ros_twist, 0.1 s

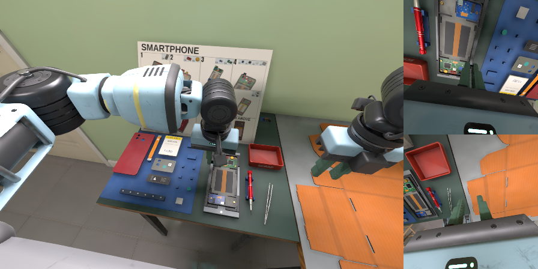R 436 -242 118, 0 0 -100, -1 -100 0, 30. L 473 18 46, -1 0 -100, 3 100 0, 6. Base. Head 9 49. Camera 222 12 444, 65 10 -75, 15 -99 0

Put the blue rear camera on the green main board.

right_twist: {linear: {x: 0.000, y: 0.000, z: 0.000}, angular: {x: 0.00, y: 0.00, z: 0.00}}
right_gripper: {position: 0.030}
left_twist: {linear: {x: 0.048, y: -0.058, z: -0.007}, angular: {x: 0.00, y: 0.00, z: 0.00}}
left_gripper: {position: 0.004}
cmd_vel: {linear: {x: 0.000, y: 0.000}, angular: {z: 0.00}}
head: {pan: 0.00, tilt: 0.00}
